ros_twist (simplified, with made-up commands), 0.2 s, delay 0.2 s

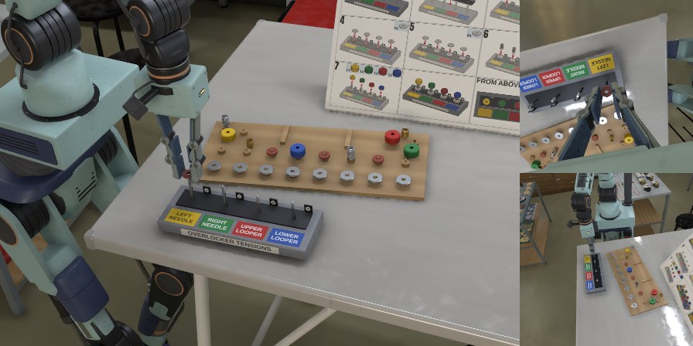R 390 -108 100, 0 0 -100, -99 -13 0, 20. Base. Camera 1003 -885 870, -40 66 -63, 88 46 -8

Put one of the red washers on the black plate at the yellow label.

twist: {linear: {x: 0.000, y: 0.000, z: -0.037}, angular: {x: 0.00, y: 0.00, z: 0.00}}
gripper: {position: 0.014}
cmd_vel: {linear: {x: 0.000, y: 0.000}, angular: {z: 0.00}}
